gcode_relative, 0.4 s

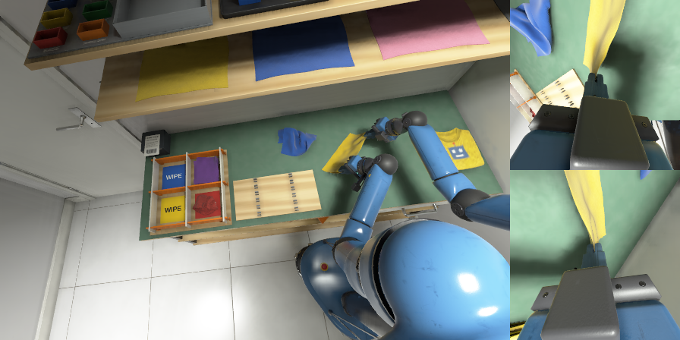R 611 -73 84, 34 33 -88, 63 62 48, 3. L 462 77 85, 34 33 -88, -62 -62 -47, 3. Base. Camera 112 388 1044, 39 6 -92, -11 -99 -11

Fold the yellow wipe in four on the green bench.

T1 G91 G1 X-21.4 Y-21.8 Z-24.7 A4.1 B-3.9 C-0.1 S2.4
T2 G91 G1 X-20.8 Y-21.8 Z-25.4 A3.9 B-3.9 C-0.1 S2.8
